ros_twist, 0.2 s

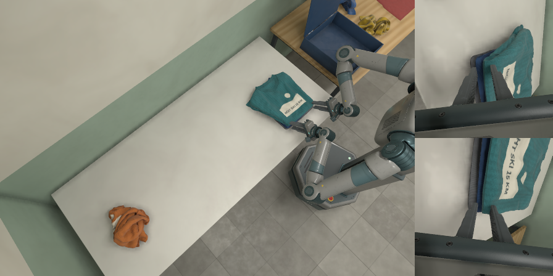R 445 -100 865, 68 -18 -71, 68 -18 71, 28. L 501 115 866, 68 -19 -71, 68 -18 71, 31. Base. Camera 602 967 2425, 19 -29 -94, -84 -54 -1

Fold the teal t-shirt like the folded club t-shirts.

right_twist: {linear: {x: -0.049, y: 0.010, z: 0.012}, angular: {x: 0.00, y: 0.00, z: 0.00}}
right_gripper: {position: 0.028}
left_twist: {linear: {x: -0.050, y: 0.012, z: 0.012}, angular: {x: 0.00, y: 0.00, z: 0.00}}
left_gripper: {position: 0.031}
cmd_vel: {linear: {x: 0.000, y: 0.000}, angular: {z: 0.00}}
